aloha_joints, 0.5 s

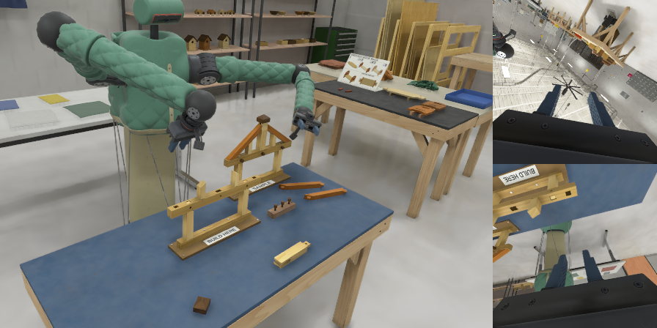R joints 118 18 -125 81 -41 102 29, 777 -72 1154, -55 -19 -82, 32 -95 0, 30. L joints -44 86 33 124 -69 -15 168, 715 469 1145, 90 -42 8, 42 85 -31, 52. Torso joints 691. Base. Camera 1867 -347 1651, -81 39 -44, 40 91 8
[-0.766, 1.502, 0.570, 2.164, -1.212, -0.254, 2.938, 0.47, 2.059, 0.315, -2.183, 1.409, -0.713, 1.784, 0.511, 0.27, 0.691, 0.000, 0.000, 0.000]

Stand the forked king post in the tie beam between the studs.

[-0.410, 1.463, 0.241, 2.157, -1.181, -0.181, 2.932, 0.47, 2.061, 0.314, -2.184, 1.411, -0.712, 1.782, 0.512, 0.27, 0.692, 0.000, 0.000, 0.001]
